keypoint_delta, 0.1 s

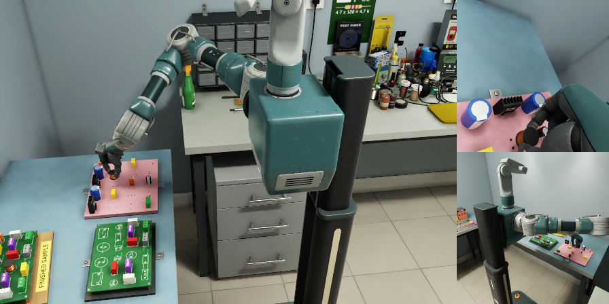R -355 831 1106, 0 100 1, -80 0 60, 7, tips 15 31 124, 15 63 125, 7 44 63, -10 41 57, -21 41 52. Base. Camera 885, 0 56 83, 100 0 0

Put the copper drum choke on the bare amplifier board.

R501485498495500504506500495t501517494i503482494m500501499r500500500l500501499 B500500500
